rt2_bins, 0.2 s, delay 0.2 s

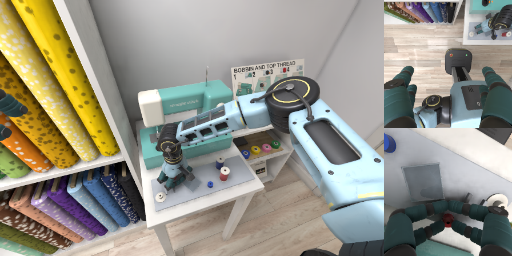R 452 -71 8, -3 -1 -100, -43 90 0, 0, tips 19 -6 108, 19 7 108, -19 13 109, -19 -13 109. L 302 174 467, 0 0 -100, 0 -100 0, 112, tips 19 66 131, 19 -66 131, -19 -66 131, -19 66 131. Base. Head -18 42. Camera 132 -25 561, 71 -23 -67, -31 -95 0

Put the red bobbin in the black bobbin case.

0 141 133 154 128 128 123 255 128 128 128 128 128 128 128 128 128 128 128 128 128 128 128 128 128 128 0 128 128 128 128 128 128 128 128 128 128 128 128 128 128 128 128 128
